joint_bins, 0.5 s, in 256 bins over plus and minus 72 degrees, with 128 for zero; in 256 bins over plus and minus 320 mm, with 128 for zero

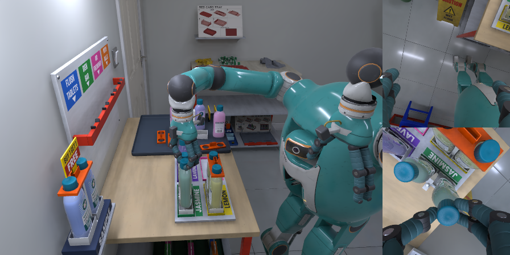R joints 109 33 -69 66 99 -99 -61, 539 -23 212, -1 2 -100, -47 88 3, 20, tips 0 -18 144, 12 19 146, -12 19 146. L joints 14 134 31 123 -37 88 -42, 271 255 316, 0 0 -100, 0 -100 0, 126, tips 0 75 145, 12 -74 147, -12 -74 147. Torso joints 469. Base. Camera 714 594 676, -27 -84 -47, -95 30 0

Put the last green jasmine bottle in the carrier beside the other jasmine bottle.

125 130 128 133 127 130 129 11 128 128 128 128 128 128 128 128 128 128 128 128 128 128 128 128 255 128 128 128 128 128 128 128 128 128 128 128 128 128
